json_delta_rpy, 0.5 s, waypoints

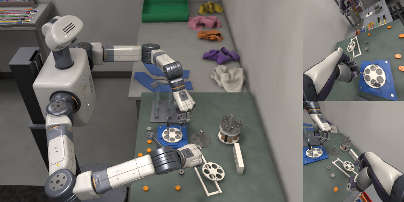R 558 -376 181, 0 30 -95, 82 54 18, 25, tips 16 19 106, 16 74 108, 7 43 74, -10 40 66, -21 39 60. L 549 -93 117, -2 -1 -100, -50 86 0, 3, tips 14 -36 125, 24 -55 126, 6 -55 125, -10 -41 61, -22 -40 55. Camera 495 -1081 1069, -6 76 -65, 100 4 -4

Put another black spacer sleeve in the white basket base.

{"right": {"position": {"x": 0.3, "y": 0.2, "z": -0.1}, "thumb": {"thumb_x": 0.0, "thumb_y": -0.2, "thumb_z": 0.0}, "index": {"index_x": 0.5, "index_y": 0.2, "index_z": -0.2}, "middle": {"middle_x": 0.0, "middle_y": 0.0, "middle_z": 0.1}, "little": {"little_x": 0.2, "little_y": 0.0, "little_z": 0.1}}, "left": {"position": {"x": 0.1, "y": -0.1, "z": -58.0}, "grip": 0.00, "thumb": {"thumb_x": 0.4, "thumb_y": -5.9, "thumb_z": -1.7}, "index": {"index_x": -0.6, "index_y": 2.8, "index_z": -1.2}, "middle": {"middle_x": -0.3, "middle_y": 2.8, "middle_z": -0.9}, "ring": {"ring_x": -0.2, "ring_y": -0.2, "ring_z": 0.0}, "little": {"little_x": 0.4, "little_y": 0.0, "little_z": -0.2}}}
